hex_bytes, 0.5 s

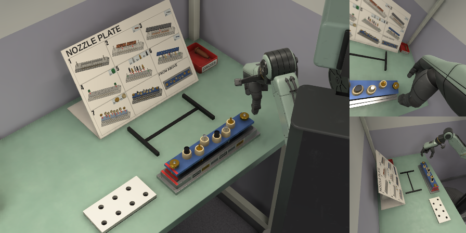R 205 1076 1167, 0 100 1, -14 -1 99, 40, tips 19 16 149, 19 97 150, 8 52 90, -13 48 79. Base. Camera 1235, -1 70 71, 100 2 0

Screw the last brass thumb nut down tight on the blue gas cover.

74D6E55AB7FE7E648383A7FF7A87FE803856801800800800800800800800800800
